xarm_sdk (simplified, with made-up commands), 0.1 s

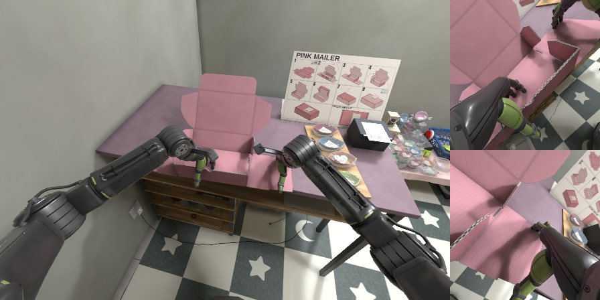R 517 -165 807, -13 2 -99, 98 -15 -13, 96, tips 15 -36 106, 21 131 106, 5 136 105, -13 131 105, -30 125 84. L 504 95 822, -14 -1 -99, -91 39 13, 94, tips 15 8 124, 21 -90 125, 4 -111 121, -13 -94 122, -27 -95 107. Base. Head 3 46. Camera 72 4 1368, 71 3 -70, 5 -100 0
right.set_servo_cartesian([517.2, -165.3, 806.9, -172.5, 0.0, 81.1])
right.set_gripper_position(850)
right.move_thumb(14.6, -36.3, 105.8)
right.move_index(21.3, 131.1, 106.4)
right.move_middle(4.8, 135.6, 105.4)
right.move_ring(-12.8, 131.2, 104.6)
right.move_little(-30.5, 124.6, 83.9)
left.set_servo_cartesian([504.3, 94.7, 822.1, 172.8, -3.9, -112.8])
left.set_gripper_position(829)
left.move_thumb(15.1, 8.1, 124.3)
left.move_index(20.8, -90.3, 125.5)
left.move_middle(4.4, -110.8, 121.2)
left.move_ring(-12.5, -93.8, 121.6)
left.move_little(-27.2, -94.7, 107.1)
base.move(0.0, 0.0, 0.0)
head.move(2.9, 45.8)

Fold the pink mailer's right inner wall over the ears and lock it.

right.set_servo_cartesian([515.0, -166.6, 815.2, -172.1, 0.1, 80.6])
right.move_thumb(14.7, -36.4, 105.6)
right.move_index(20.3, 127.1, 108.9)
right.move_middle(2.7, 121.2, 112.1)
right.move_ring(-12.7, 131.0, 104.7)
right.move_little(-30.6, 125.4, 82.8)
left.set_servo_cartesian([495.5, 98.3, 799.1, 166.9, -4.5, -112.2])
left.set_gripper_position(809)
left.move_thumb(15.2, 7.7, 124.5)
left.move_index(20.9, -92.4, 125.1)
left.move_middle(4.1, -105.1, 125.7)
left.move_ring(-12.6, -93.6, 121.7)
base.move(-0.2, -0.1, 0.0)
